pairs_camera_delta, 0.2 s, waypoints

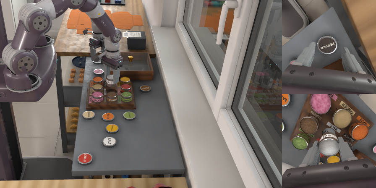R -140 -75 1538, -7 83 55, -76 -40 51, 49. L -243 -214 1856, -6 83 55, 64 -39 66, 70. Base. Camera 893, 6 -83 -55

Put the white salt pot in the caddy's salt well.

R: position x=-1 y=+21 z=+13 rotation rx=-0.1 ry=-0.1 rz=+0.1 grip=-10 | L: position x=-6 y=+6 z=+4 rotation rx=+0.0 ry=-0.1 rz=+0.0 | base forward=+0 left=+0 turn_left=+0.0
